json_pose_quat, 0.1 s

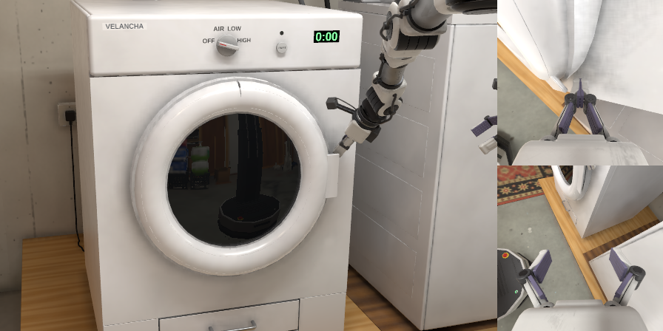R 609 -180 867, 41 64 -65, 90 -41 16, 96. L 797 98 814, 64 18 -74, 66 -63 42, 0. Camera -724 837 1267, 91 -29 -29, -30 -95 2
{"right": {"position": [0.609, -0.180, 0.867], "rotation": [0.159, -0.748, -0.518, -0.384], "gripper": 0.096}, "left": {"position": [0.797, 0.098, 0.814], "rotation": [0.070, 0.831, 0.427, 0.351], "gripper": 0.000}}

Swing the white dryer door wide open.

{"right": {"rotation": [0.159, -0.747, -0.518, -0.384]}, "left": {"position": [0.795, 0.103, 0.806], "rotation": [0.063, 0.828, 0.432, 0.351]}}
